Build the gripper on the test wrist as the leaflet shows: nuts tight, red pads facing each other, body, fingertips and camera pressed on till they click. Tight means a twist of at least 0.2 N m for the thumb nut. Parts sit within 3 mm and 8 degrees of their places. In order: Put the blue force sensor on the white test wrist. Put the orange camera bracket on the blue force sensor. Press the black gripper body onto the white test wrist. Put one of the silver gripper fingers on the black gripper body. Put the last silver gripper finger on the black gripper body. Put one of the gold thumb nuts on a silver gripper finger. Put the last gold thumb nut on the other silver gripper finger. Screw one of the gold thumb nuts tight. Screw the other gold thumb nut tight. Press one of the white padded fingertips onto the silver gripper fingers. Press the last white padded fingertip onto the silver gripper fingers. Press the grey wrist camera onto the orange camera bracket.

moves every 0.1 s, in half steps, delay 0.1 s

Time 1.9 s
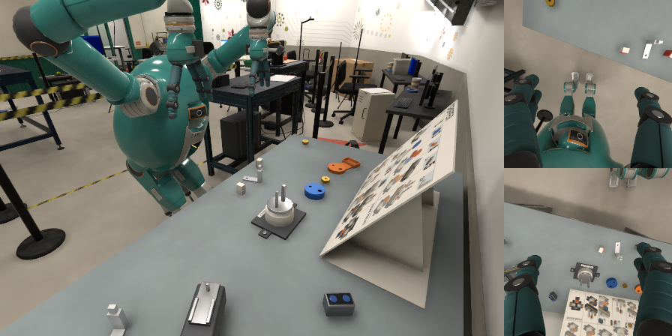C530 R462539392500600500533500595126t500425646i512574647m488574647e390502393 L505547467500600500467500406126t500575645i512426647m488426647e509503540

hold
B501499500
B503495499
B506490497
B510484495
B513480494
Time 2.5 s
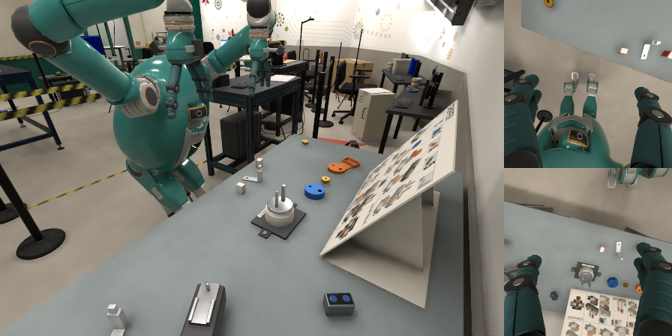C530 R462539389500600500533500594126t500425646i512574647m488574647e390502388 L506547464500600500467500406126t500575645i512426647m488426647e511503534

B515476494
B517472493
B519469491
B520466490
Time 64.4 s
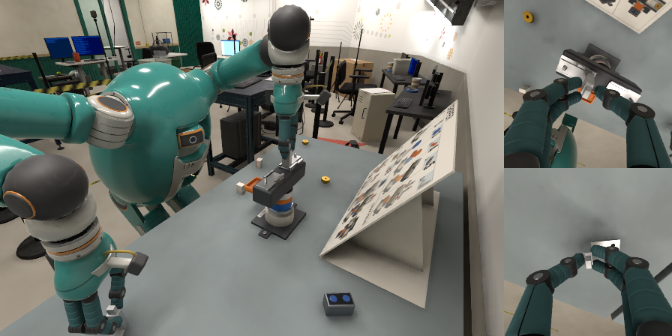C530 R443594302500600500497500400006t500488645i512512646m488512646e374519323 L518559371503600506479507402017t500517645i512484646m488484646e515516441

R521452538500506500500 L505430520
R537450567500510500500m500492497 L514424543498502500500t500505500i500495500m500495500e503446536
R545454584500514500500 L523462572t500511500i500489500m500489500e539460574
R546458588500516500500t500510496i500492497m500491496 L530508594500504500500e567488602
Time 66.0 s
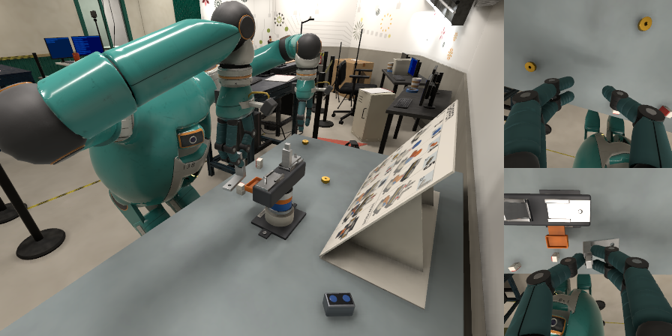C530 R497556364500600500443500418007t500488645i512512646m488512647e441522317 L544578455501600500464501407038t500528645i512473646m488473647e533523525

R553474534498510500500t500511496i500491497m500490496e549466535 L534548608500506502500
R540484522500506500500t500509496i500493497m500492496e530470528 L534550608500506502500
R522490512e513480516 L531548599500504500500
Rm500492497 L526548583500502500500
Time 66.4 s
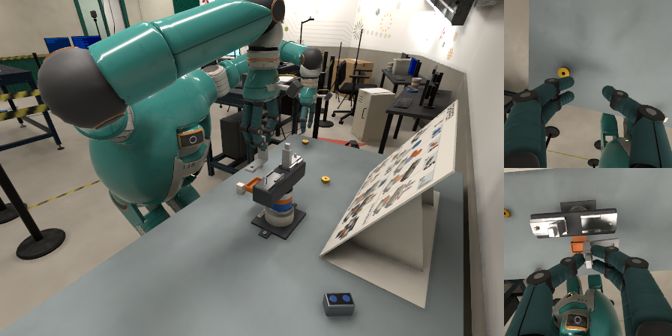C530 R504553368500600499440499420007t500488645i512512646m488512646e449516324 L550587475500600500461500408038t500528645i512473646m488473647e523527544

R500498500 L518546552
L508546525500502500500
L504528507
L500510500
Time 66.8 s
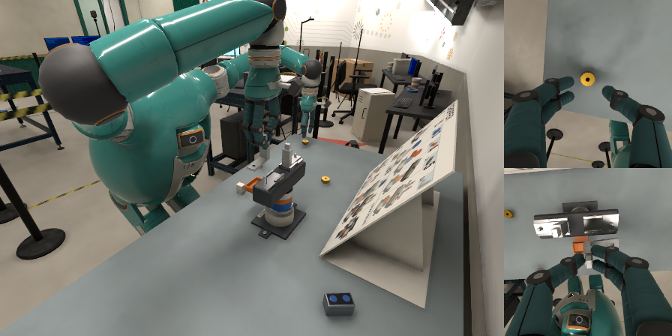C530 R505553368500600500440500420007t500488645i512512646m488512647e448516324 L553596482500600500460500409038t500528645i512473646m488473647e519528548

hold
hold
R508502492
R519502484498504501500
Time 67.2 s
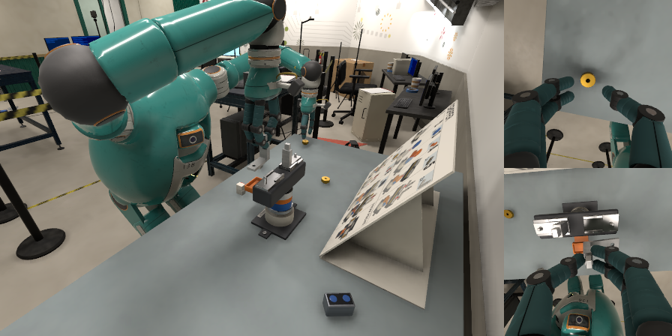C530 R506553367500600499440500420007t500488645i512512646m488512647e449516324 L552596482500600500460500408038t500528645i512473646m488473647e519528548

R526504480495506505500e514492512
R528504480495506505500e511482515
R522506485e508488510
R513508491
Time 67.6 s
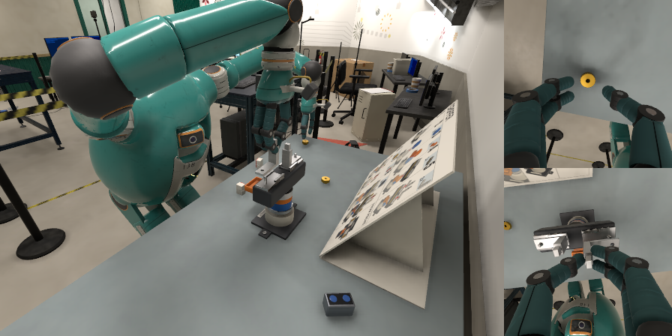C530 R510554363497600497437496422007t500488645i512512646m488512647e451514326 L553596482500600500460500408038t500528645i512473646m488473647e519528548

R505506495500502500500
hold
hold
hold
hold
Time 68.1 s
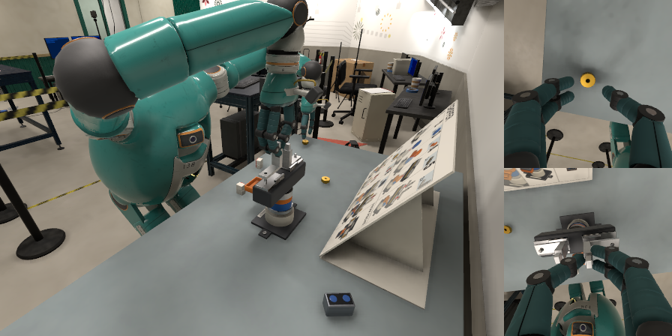C530 R511555363497600497436496423007t500488645i512512646m488512647e451515326 L553596482500600500460500408038t500528645i512473646m488473647e519528548

R500502498
R500504498
R500506500
R500506500
R500506500
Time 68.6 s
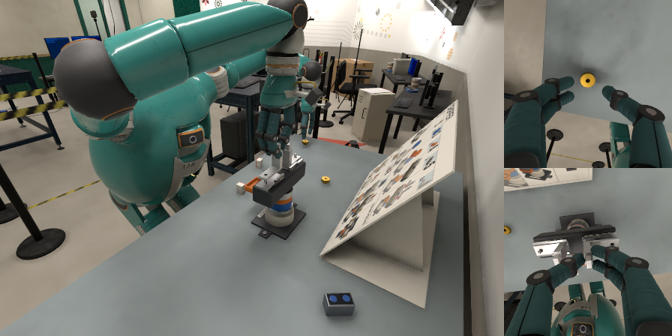C530 R511556363497600497436496423007t500488645i512512646m488512647e451515326 L553596482500600500460500408038t500528645i512473646m488473647e519528548

R500506500501498504500
R502508499506498510500
R507510498509498513500
R505510495508498510500
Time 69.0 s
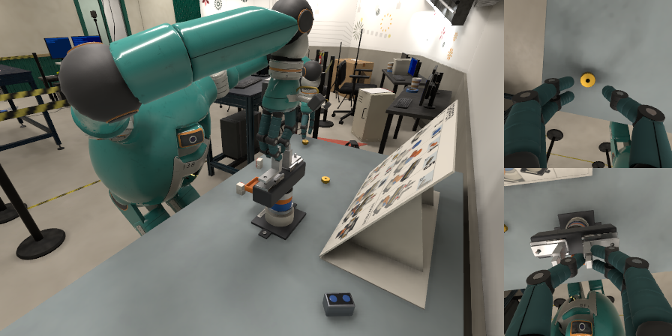C530 R512558362490600501438495422007t500488645i512512646m488512647e453517326 L553596482500600500460500408038t500528645i512473646m488473647e519528548

R503508497505500505500
R502504499501504502500
R502502500498506500500
R498502501495504495500
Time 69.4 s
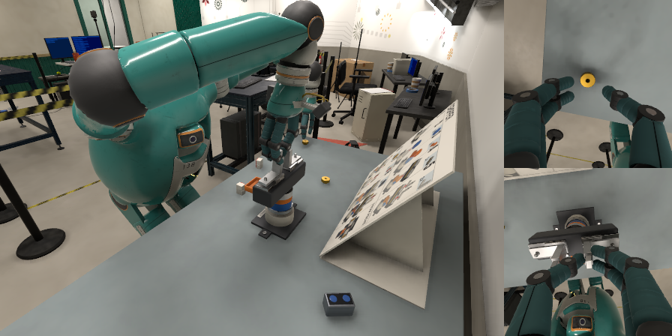C530 R512559362489599502436495424007t500488645i512512646m488512647e454518327 L553596482500600500460500408038t500528645i512473646m488473647e519528548

R495502503494500490500
R495502505493496488500
R495502505492496490500
hold
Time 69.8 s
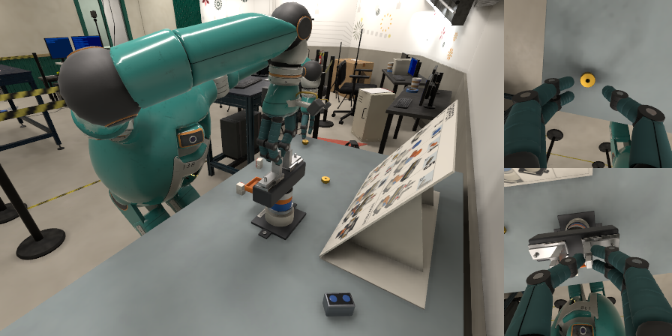C530 R511560363497600497437495423007t500488645i512512646m488512647e452517325 L552596482500600500460500408038t500528645i512473646m488473647e519528548

hold
hold
hold
R500502500t500506498i500494498m500493497
Rt500502499i500498499m500498499
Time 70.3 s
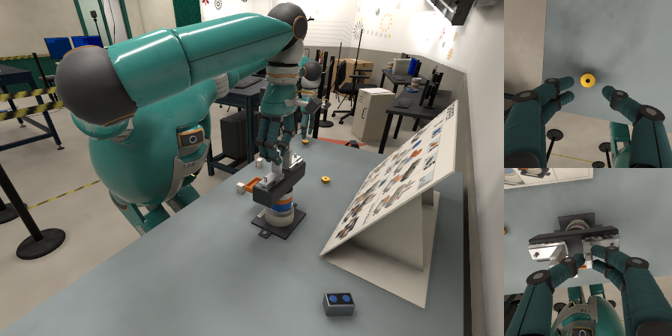C530 R511560363497600497437496423007t500488645i512512646m488512647e452517325 L553596482500600500460500408038t500528645i512473646m488473647e519528548

Rt500499500i500501500m500501500
Rt500498500i500502500m500502500
Rt500497500i500503500m500503500
Rt500496500i500504500m500504500
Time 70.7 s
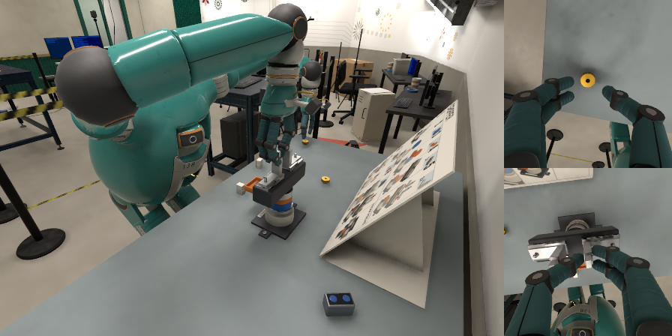C530 R511560363497600497437495423011t500486645i512514647m488514647e452517325 L552596482500600500460500408038t500528645i512473646m488473647e519528548

hold
hold
Rt500499500
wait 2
L502518500
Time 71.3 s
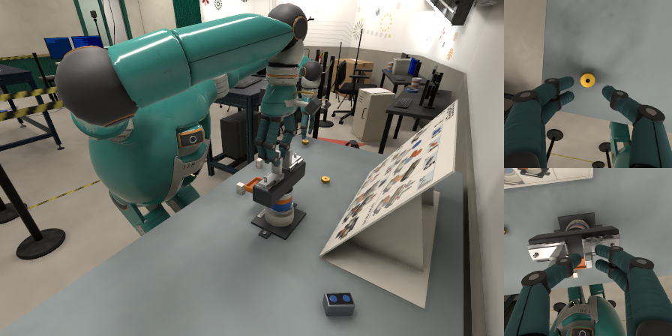C530 R511560363497600497437495423018t500482645i512517647m488517647e452517325 L553596482500600500460500408038t500528645i512473646m488473647e519528548

L502536499500498500500t500497500i500504500m500504500
L500542498t500489500i500512500m500512500
Rt500499500 L500536498m500512500
L500520500t500495501i500501500m500501500
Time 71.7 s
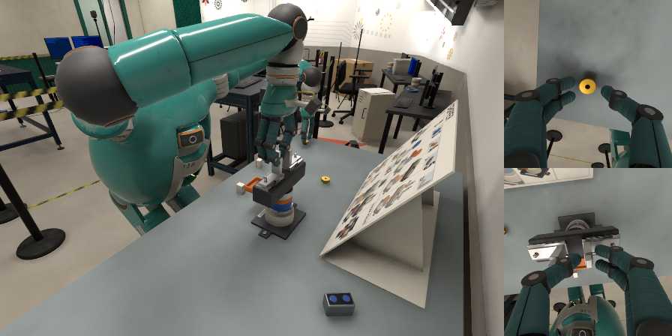C530 R511560363497600497437495423018t500482645i512517647m488518647e452517325 L553603482500600500460500408026t500522645i512480647m488480647e521530547

Lt500497499i500503499m500503499
Lt500493497i500506498m500506498
Lt500488496i500511497m500511497
L500500500t500490496m500509497
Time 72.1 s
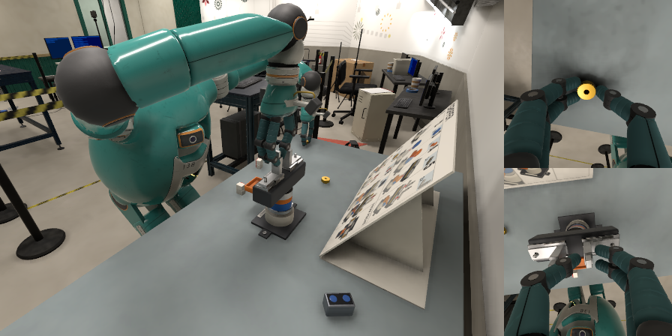C530 R511560363497600497437495423019t500482645i512517647m488518647e452517325 L553605482500600500461500408018t500518644i512483646m488484646e521530547

hold
hold
R500478500 L499480496
R495456497 L496458484500496500500
